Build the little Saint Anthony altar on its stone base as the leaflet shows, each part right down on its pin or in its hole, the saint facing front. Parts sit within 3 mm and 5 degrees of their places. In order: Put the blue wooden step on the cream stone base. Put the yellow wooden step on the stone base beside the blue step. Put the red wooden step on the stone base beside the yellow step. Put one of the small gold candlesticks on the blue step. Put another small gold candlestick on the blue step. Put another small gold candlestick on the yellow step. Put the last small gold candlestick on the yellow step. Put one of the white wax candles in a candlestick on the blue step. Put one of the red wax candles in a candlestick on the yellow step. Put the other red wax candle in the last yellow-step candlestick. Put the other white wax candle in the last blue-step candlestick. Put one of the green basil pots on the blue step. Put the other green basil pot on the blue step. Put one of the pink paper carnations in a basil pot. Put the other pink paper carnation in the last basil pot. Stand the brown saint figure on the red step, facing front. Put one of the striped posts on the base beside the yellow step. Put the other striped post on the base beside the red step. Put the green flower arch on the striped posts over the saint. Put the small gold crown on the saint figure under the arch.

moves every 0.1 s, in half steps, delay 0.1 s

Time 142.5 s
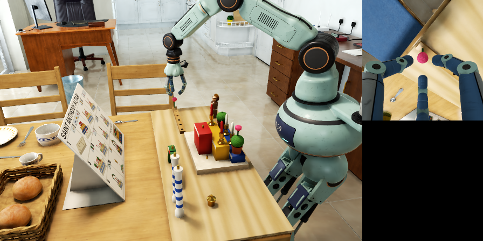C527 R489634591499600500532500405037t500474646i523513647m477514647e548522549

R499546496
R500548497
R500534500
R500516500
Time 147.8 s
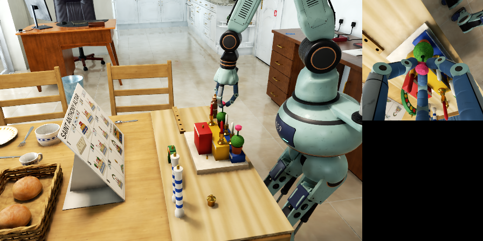C527 R538619520493600499548503412019t500482646i514508646m485509646e584480510

hold
R500500500t500502499i498499500m501498499
hold
Rt500501499
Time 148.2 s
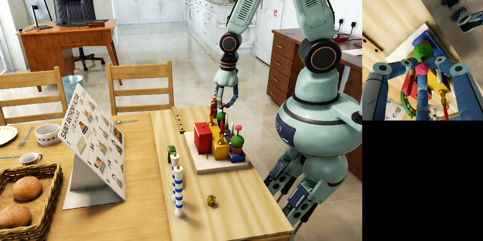C527 R538620520493600499548503412018t500482646i514508647m485508646e582481511

Rt500501500i500500499m501500500
Rt500499500i501501499m500501500
Rt500497500i503502499m498502500
Rt500494500i504502500m496503500
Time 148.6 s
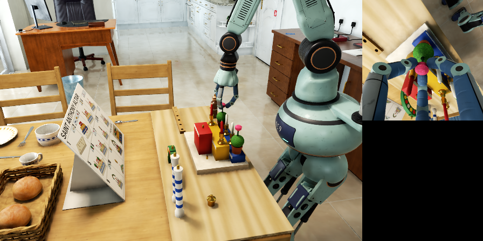C527 R538620520493600499548503412020t500481646i515508646m484509647e582481511

Rt500487500i513507500m488507500
hold
Ri509505500
hold
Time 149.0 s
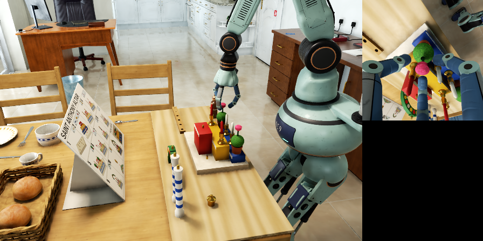C527 R538620520493600499548503412042t500470646i524514646m475514646e582481511

hold
hold
hold
hold
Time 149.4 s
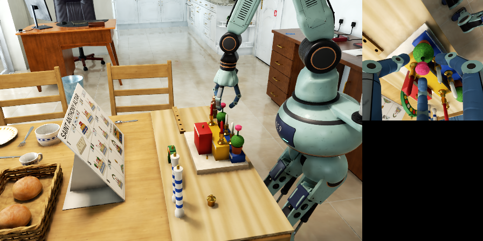C527 R538620520493600499548503412049t500468646i528516646m472516647e582481511

hold
R500496500
R500478500
R499460501500504500500
